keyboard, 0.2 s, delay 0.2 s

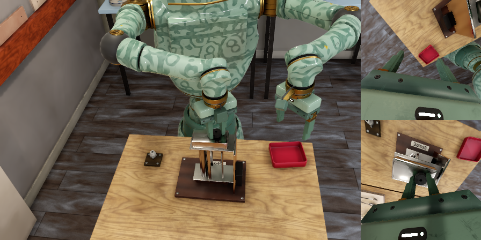R 38 725 736, 0 100 0, 93 0 36, 28. L 248 687 701, 0 100 0, -55 1 83, 84. Camera 955, -6 67 74, 100 10 0

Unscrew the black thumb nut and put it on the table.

R> w1 q24 x9
